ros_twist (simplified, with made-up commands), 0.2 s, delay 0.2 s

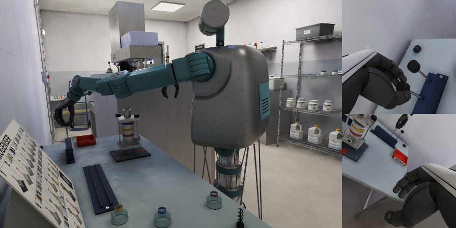R 421 -128 258, 0 0 -100, 71 71 0, 38, tips 14 20 124, 24 73 125, 7 73 125. L 696 406 165, 0 0 -100, -86 -51 0, 17, tips 16 -32 123, 24 -64 125, 6 -65 125. Base. Camera -372 1018 393, 56 -81 -18, -82 -57 -3

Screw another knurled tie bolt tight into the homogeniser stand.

right_twist: {linear: {x: 0.000, y: 0.000, z: 0.000}, angular: {x: 0.00, y: 0.00, z: 0.00}}
right_gripper: {position: 0.038}
right_thumb: {thumb_x: 0.000, thumb_y: 0.000, thumb_z: 0.000}
right_index: {index_x: 0.000, index_y: 0.000, index_z: 0.000}
right_middle: {middle_x: 0.000, middle_y: 0.000, middle_z: 0.000}
left_twist: {linear: {x: -0.002, y: -0.012, z: 0.196}, angular: {x: 0.00, y: 0.00, z: -0.08}}
left_gripper: {position: 0.002}
left_thumb: {thumb_x: 0.000, thumb_y: 0.000, thumb_z: 0.000}
left_index: {index_x: 0.000, index_y: 0.000, index_z: 0.000}
left_middle: {middle_x: 0.000, middle_y: 0.000, middle_z: 0.000}
cmd_vel: {linear: {x: 0.000, y: 0.000}, angular: {z: 0.00}}
